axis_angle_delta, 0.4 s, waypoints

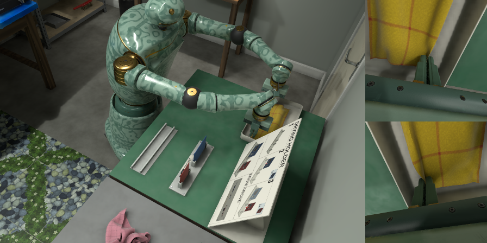R 723 -104 18, 0 1 -100, 100 2 0, 2. L 722 129 18, 0 -1 -100, -100 -3 0, 2. Base. Camera 813 -1027 1042, -29 60 -75, 87 49 6

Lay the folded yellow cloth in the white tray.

right position: 0.2 0.1 0.1; rotation: -0.39 -0.92 -0.01 0.9; gripper: 0.0
left position: 0.2 0.0 0.1; rotation: 0.29 -0.96 -0.01 0.9; gripper: 0.0
base: 0.0 0.0 0.0
